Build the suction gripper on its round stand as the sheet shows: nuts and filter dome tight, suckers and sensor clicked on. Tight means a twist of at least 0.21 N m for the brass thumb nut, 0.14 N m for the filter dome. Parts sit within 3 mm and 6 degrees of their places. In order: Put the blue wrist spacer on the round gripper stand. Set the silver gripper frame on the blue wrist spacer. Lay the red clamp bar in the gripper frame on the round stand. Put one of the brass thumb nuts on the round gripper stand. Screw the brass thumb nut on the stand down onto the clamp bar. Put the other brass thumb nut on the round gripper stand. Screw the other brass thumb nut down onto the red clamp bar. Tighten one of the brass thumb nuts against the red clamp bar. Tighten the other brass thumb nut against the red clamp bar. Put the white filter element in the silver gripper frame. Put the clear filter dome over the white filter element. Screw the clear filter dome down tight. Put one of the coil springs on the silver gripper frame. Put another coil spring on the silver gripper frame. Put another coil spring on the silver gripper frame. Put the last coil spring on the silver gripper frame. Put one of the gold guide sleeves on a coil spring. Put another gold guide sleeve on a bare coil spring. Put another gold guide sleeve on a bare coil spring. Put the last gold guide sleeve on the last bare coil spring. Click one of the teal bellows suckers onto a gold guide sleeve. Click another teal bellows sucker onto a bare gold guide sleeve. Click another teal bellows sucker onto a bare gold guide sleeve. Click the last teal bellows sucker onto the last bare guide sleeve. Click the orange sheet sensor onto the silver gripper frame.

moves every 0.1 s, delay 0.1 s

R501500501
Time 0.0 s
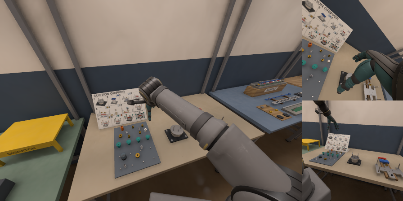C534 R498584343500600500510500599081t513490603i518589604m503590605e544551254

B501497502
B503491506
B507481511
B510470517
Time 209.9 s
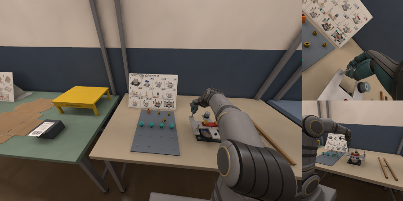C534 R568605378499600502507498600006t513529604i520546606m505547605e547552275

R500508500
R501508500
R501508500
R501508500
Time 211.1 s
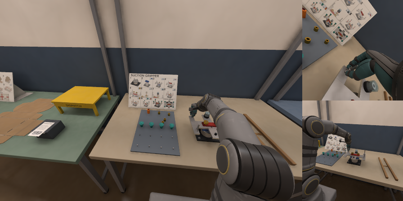C534 R568612378499600502507498600006t513529604i520546606m505547605e548553276

Rt500499500i500501500m500501500
hold
Rt500498500i499502500m500502500
Rt500498500i499502500m500502500
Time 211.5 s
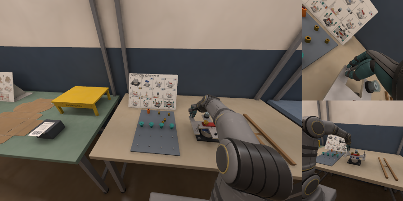C534 R568613378499600502507498600008t513527605i520547606m505549605e548553277

Rt500497500i500504500m500504500
Rt500494500i500510500m500507500
Rt500496500i500508500
Rt500498500i500506499
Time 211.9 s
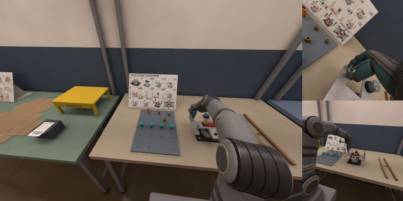C534 R568613378499600502507498600015t512524605i520551606m505552605e548553277

hold
hold
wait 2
R501489500
R501478500
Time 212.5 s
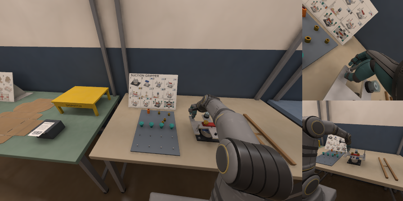C534 R568613378499600502507498600023t512522605i519557605m505557605e548553277

R501467500
R499464501t500497500i500502500m500503500
R491468508i500503500m500504500
R480476516
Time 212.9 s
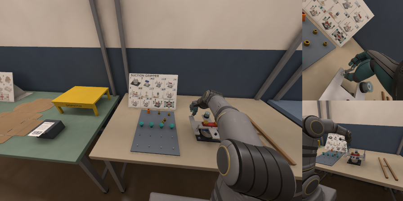C534 R568607378499600502507498600023t512522605i519557605m505557605e548552276

R468493527
R459509534499500500500
R456523538
R454531539499500500500
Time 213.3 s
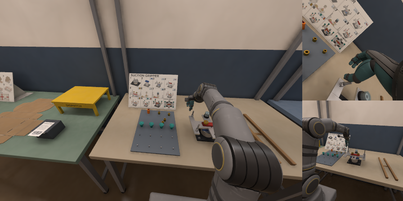C534 R560601384499600502507498600029t512519605i520560605m505560605e546554280

R455537538
R456541536
R460544533500500499500
R464546529
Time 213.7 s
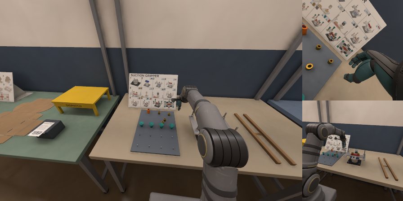C534 R546611396499600501507500600029t512519605i520560605m505560605e543559291

R474544522
R484538514500500500500
R493525507
hold
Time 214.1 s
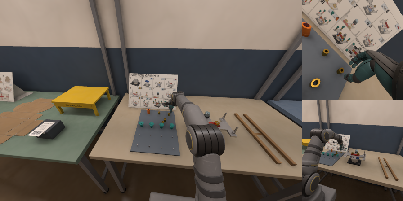C534 R537623403500600500507500600029t512519605i520560605m505560605e539565300

hold
R500501500
hold
hold
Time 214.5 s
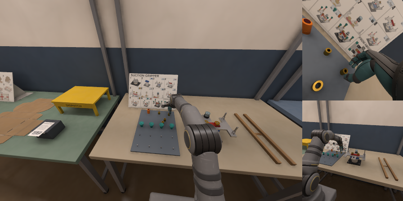C534 R536628404500600500507500600029t512519605i520560605m505560605e539566301

R500506500
R499512500t500504500i500498500m500497500
R498517500t500506500i500496500m500495500
R499518500t500506500m500495500
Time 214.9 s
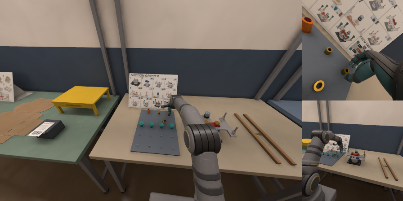C534 R535630404500600500507500600026t512520605i520559605m505559605e539567301

R500513499t500505500i500496500m500495500
Rt500505500i500496500m500495500
R501502500t500505500i500496500m500495500
Rt500505500i500496500m500495500
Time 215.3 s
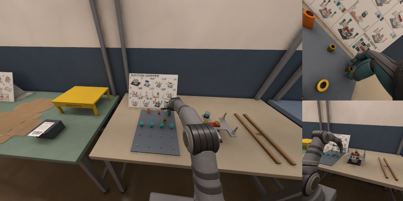C534 R535634404500600500507500600015t512526605i520554605m505553605e538567302

Rt500500499i500496501m500500499
Rt500504499i501500500m500498499
Rt501509497i500498499m500496498
Rt501514496i499496498m500493498
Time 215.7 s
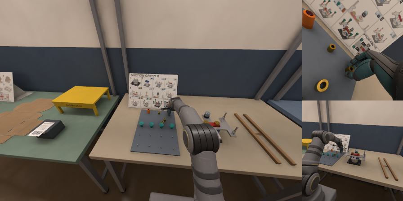C534 R535634404500600500507500600013t512527605i520553606m505552605e538568302

R500498500t501511496m500495498
R501489499t501510497m499494498
R502477499
R506460496
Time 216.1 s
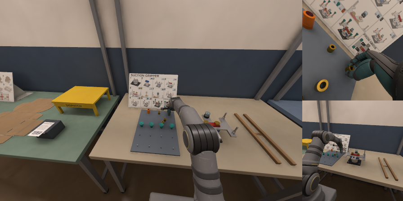C534 R535633404500600500507500600011t513529604i520553605m505552605e538567302

R512447492
R520440486
R529439479
R539444472
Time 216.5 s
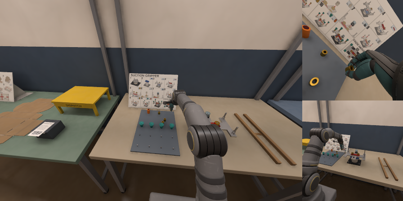C534 R538620402500600500507500600011t513529604i520553605m505551605e540564298

R545450467
R550457463t500511496i499494498
R553462461t500513496m500494497
R556468459499499500500m500493497
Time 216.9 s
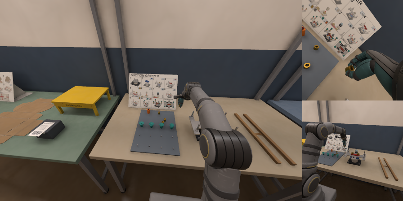C534 R552603392500600501507499600011t513529604i520553605m505551605e545558289

R558473458
R560478457
R560482456
R561485456
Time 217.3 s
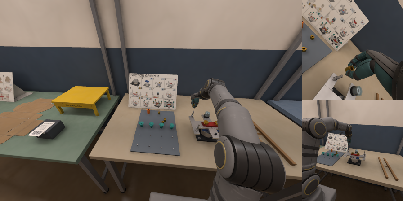C534 R570594379500600500506500600010t513529604i520552605m505551605e548554279

R561488455
R562491455
R561493455
R562497455
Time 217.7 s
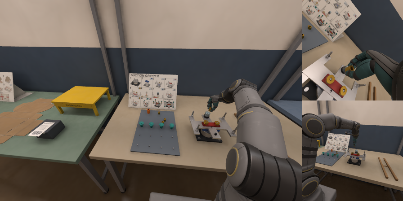C534 R586591367500600500506500600010t513529604i520552605m505551605e550552273

R561501455
R559507457
R554512460
R541518470
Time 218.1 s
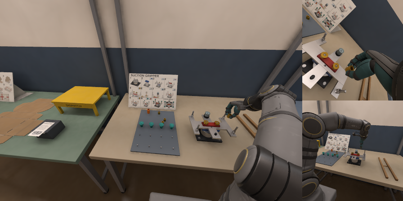C534 R607591352500600500506500600010t513529604i520552605m505551605e553552271

R526521481
R513518491
R505511497
hold
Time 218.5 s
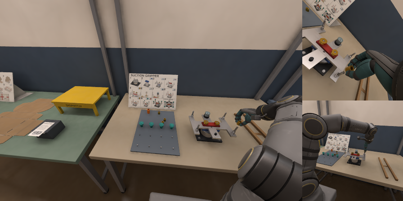C534 R616597346500600500506500600010t513529604i520552605m505551605e556552271

hold
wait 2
R499502500
R499504498501500499500
R498506497
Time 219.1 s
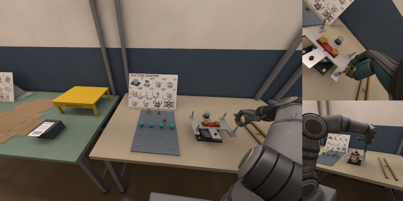C534 R616598346500600500506500600010t513529604i520552605m505551605e556552271

R498506497501500498500
R499507499t499512496i499493498m500494498
R500507500
R500508500
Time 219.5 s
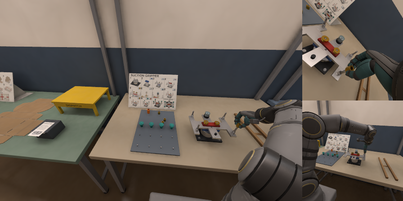C534 R616599345501600501506499600010t513529604i520552605m505551605e555552270

R500508500
R500508500
R500507501
R500508501
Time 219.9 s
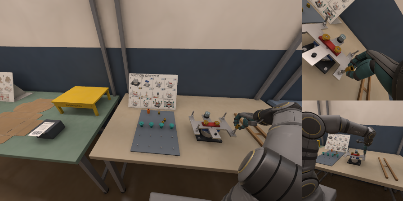C534 R616602345502600501506499600010t511529604i520552605m505552606e555552270

R500508501
R500508500
R501508500
R501508500
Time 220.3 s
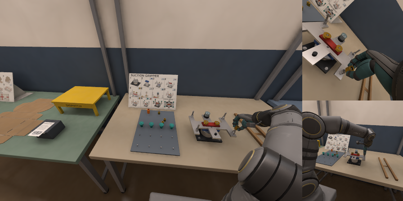C534 R615605345502600501506499600010t511529604i520552605m505552606e555552270

R500508500
R500508501t502512496m500493497
R500508501t502510497i499495498m500494497
Rt501504499i500498499m500497499
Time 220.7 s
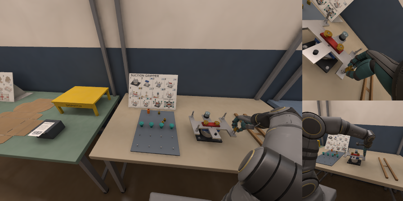C534 R615607345502600501506499600010t511529604i520552605m505552606e555552270

Rt499500500i500501500m500501500
R500501500t499499500i500501500
Rt499499500i500502500m500502500
Rt500498500i500502500m500502500
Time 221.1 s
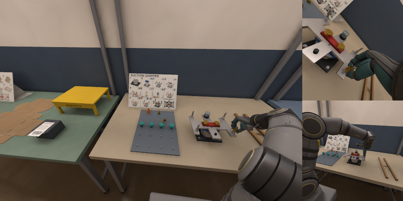C534 R616609345502600501506499600013t512527605i520553605m505553606e555552270

Rt500495500i500505500m500505500
Rt501493500i500506501m500505500
Ri500504500
Ri500501500
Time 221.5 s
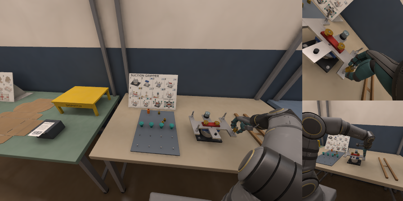C534 R615609345502600501506499600022t512523605i520558605m505557606e555552270

hold
hold
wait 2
R500488500
R499476501t500499500i500501500m500501500
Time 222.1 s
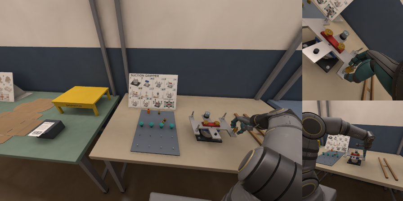C534 R615609345502600501506499600026t512520605i520559605m505559606e555552270

R491466506
R479465512
R462472520500499501500i500501500
R449479526500497501500
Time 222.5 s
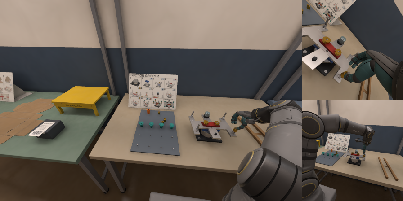C534 R613601346502600501506499600028t512519605i520560605m505560606e554552269

R440488531500496501500
R435493534500495500500
R433497535500494500500
R433500535500494500500
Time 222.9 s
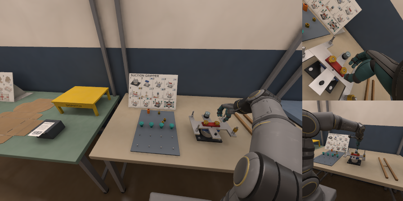C534 R594595356501600501503499600028t512519605i520560605m505560606e550551267

R433503534500494501500
R434506534500494501500
R434509534500494501500
R434511534500493501500
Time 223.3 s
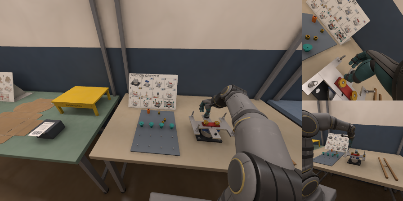C534 R576596365501600501497499600028t512519605i520560605m505560606e548550267

R434514534500494501500
R435516534500494501500
R436521533500494501500
R437525532500494500500
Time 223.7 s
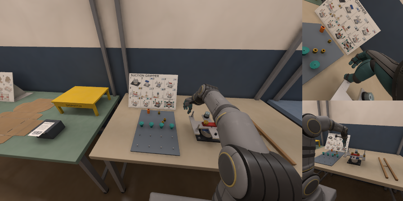C534 R556600375500600500490500600028t512519605i520560605m505560606e546551272

R439531530500494500500
R443537529501494500500
R451546525501495501500
R461553521
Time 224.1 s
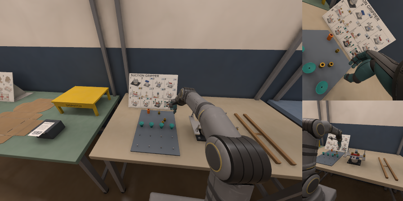C534 R537608384500600500484500599028t512519605i520560605m505560606e544554281

R473552514
R484545508
R493530503
hold
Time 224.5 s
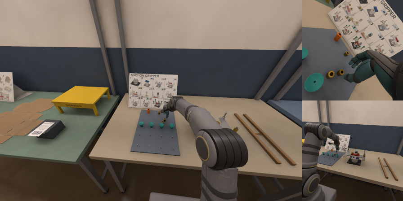C534 R526625390500600500481500598028t512519605i520560605m505560606e542558289

R500506500500500500500
hold
hold
R501499500
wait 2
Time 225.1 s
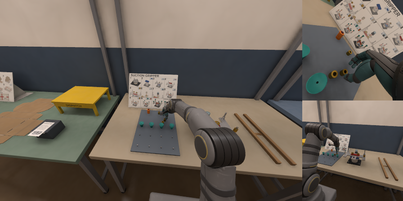C534 R525628390500600500481500598028t512519605i520560605m505560606e542558290

R501499500
hold
R501499500
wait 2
R501506499
R500513498t501504500i500497500m500496499
R500518498t501506500i500495500m500494499
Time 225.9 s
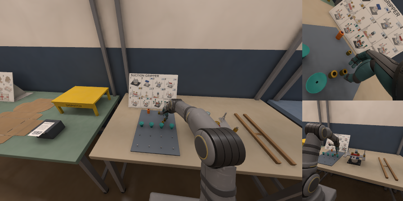C534 R525628390500600500481500598028t512519605i520560605m505560606e542558290

R500519499
R500514499t500505500i500495500m500495500
Rt500505500i500495500m500496500
Rt500505500i500495500m500496500
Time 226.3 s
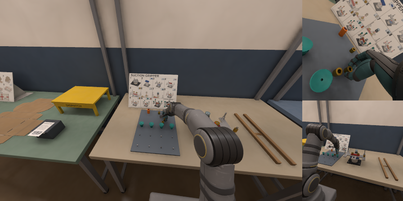C534 R525634389500600500481500598016t513525605i520555605m505553605e542559291

Rt500505500i500495500m500495500
Rt500501500i500499500m500499500
Rt500506498i499497499m500498499
Rt501512496i499495498m500497498
Rt502515494i499493497m500494497
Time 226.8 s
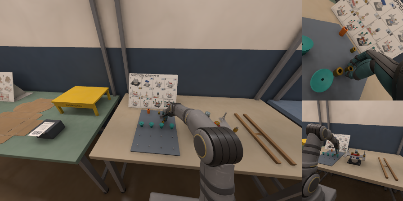C534 R525634389500600500481500598012t513527605i520552606m505551605e542559291

Rt502514495
Ri498492497
R500500501
hold
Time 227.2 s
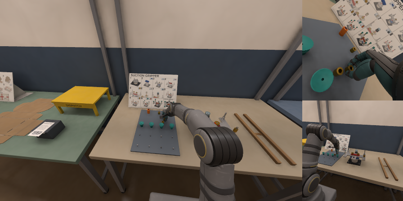C534 R525634389500600500481500598010t513529604i520552605m506551605e542559291

hold
hold
R501490500
R503477500
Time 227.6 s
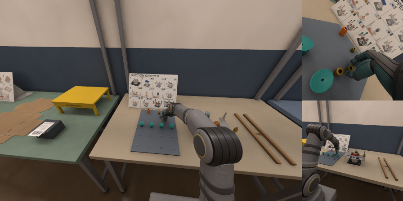C534 R525634389500600500481500598010t513529604i520552605m505551605e542559292

R510459499
R520446497500501500500
R533441494500503500500
R544441492500505500500
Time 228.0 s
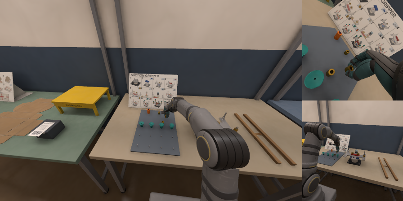C534 R527625389500600500481500598010t513529604i520552605m505551605e543558289

R555446490500506500500
R562452490499506500500
R567458489499506500500
R570463489500507500500
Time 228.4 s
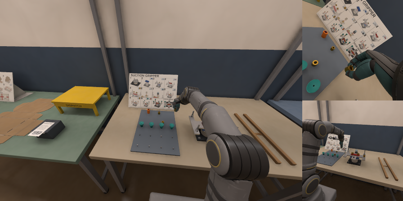C534 R545606386500600500488500599010t513529604i520552605m505551605e546555283

R572468488500507500500
R573472487500507500500
R575476487500507500500
R576479487500506500500
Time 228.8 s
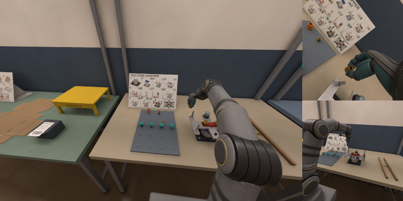C534 R564597383500600500494500600010t513529604i520552605m505551605e550555281

R577482487500506500500
R577485487500506499500
R577490487500507499500
R577495487500506500500
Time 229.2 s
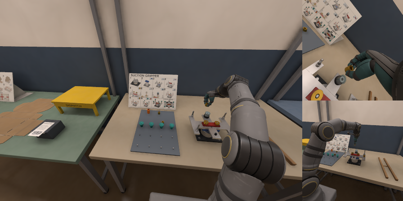C534 R587591380500600500501500600010t513529604i520552605m505551605e556557284

R575504487500505500500
R569512488
R551520491
R532524494
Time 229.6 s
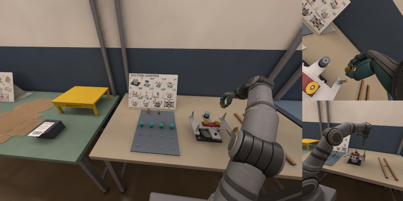C534 R612592376500600500506500600010t513529604i520552605m505551605e566562289

R515519497
R505512499
hold
R500501500
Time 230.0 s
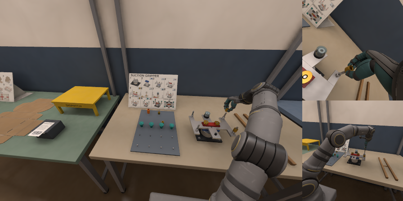C534 R618598374500600500507500600010t513529604i520552605m505551605e570565289

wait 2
R500501500
R501503499501500500500
R501505498502500499500t501513496m499493497e494495498
R501506497
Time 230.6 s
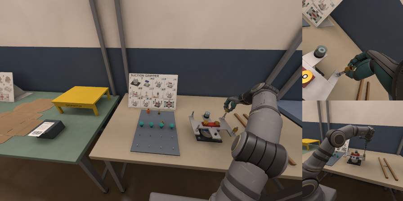C534 R618598374500600501507499600010t513529604i520552605m505551605e569564289

R500507498502500499500
R500507499
R500508499
R500508500
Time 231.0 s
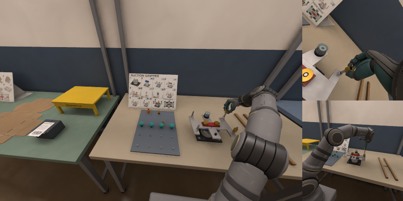C534 R618600374501600503507497600010t513529604i520552605m505550605e568563288

R500508500
R500508500
R500508500
R500507500
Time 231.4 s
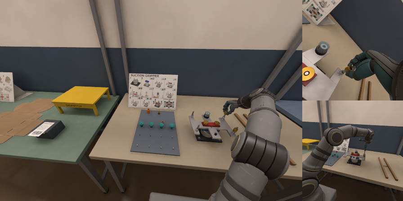C534 R618603374501600503507497600010t513529604i520552605m504550605e567563288

R501507500
R500507500
R500508500
R500508500
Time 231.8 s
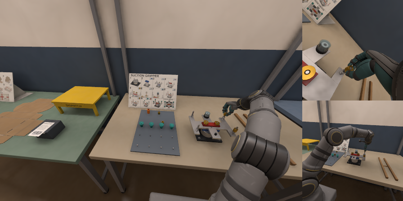C534 R618605374501600503507497600010t513529604i520552605m504549604e567562288

R500508500
R500507500t500511496i499493498m500496498
R500506500t500505498i500497499m500498499
Rt500499500i500501500m500501500
